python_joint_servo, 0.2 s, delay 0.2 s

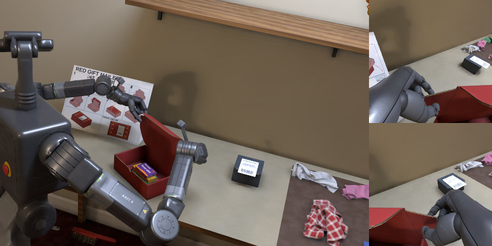R joints 42 46 -33 105 55 -57 66, 556 -176 193, 16 69 -71, 97 -22 0, 7, tips 15 31 124, 16 62 125, 6 43 74, -10 40 66, -21 39 60. L joints 57 47 -52 97 66 -47 62, 577 143 192, 7 -70 -71, -99 -10 0, 8, tips 15 -31 124, 16 -63 125, 6 -43 74, -10 -40 66, -21 -39 60. Torso joints 321. Base. Camera -495 -1154 1114, 63 61 -48, 74 -67 12
right.servo_j([0.728, 0.802, -0.568, 1.834, 0.962, -0.998, 1.147])
right.gripper.move(0.007)
right.move_thumb(0.015, 0.031, 0.124)
right.move_index(0.016, 0.062, 0.125)
right.move_middle(0.006, 0.043, 0.074)
right.move_ring(-0.010, 0.040, 0.066)
right.move_little(-0.021, 0.039, 0.060)
left.servo_j([0.994, 0.827, -0.914, 1.689, 1.150, -0.826, 1.078])
left.gripper.move(0.008)
left.move_thumb(0.015, -0.031, 0.124)
left.move_index(0.016, -0.063, 0.125)
left.move_middle(0.006, -0.043, 0.074)
left.move_ring(-0.010, -0.040, 0.066)
left.move_little(-0.021, -0.039, 0.060)
torso.move(0.321)
base.move(0.000, 0.000, 0.000)

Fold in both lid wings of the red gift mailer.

right.servo_j([0.729, 0.799, -0.569, 1.833, 0.959, -0.999, 1.148])
right.gripper.move(0.004)
right.move_thumb(0.015, 0.035, 0.125)
right.move_index(0.016, 0.063, 0.126)
right.move_middle(0.006, 0.044, 0.075)
right.move_little(-0.021, 0.039, 0.059)
left.servo_j([0.994, 0.825, -0.915, 1.689, 1.147, -0.826, 1.080])
left.gripper.move(0.000)
left.move_thumb(0.015, -0.036, 0.124)
left.move_index(0.017, -0.055, 0.125)
left.move_middle(0.006, -0.044, 0.074)
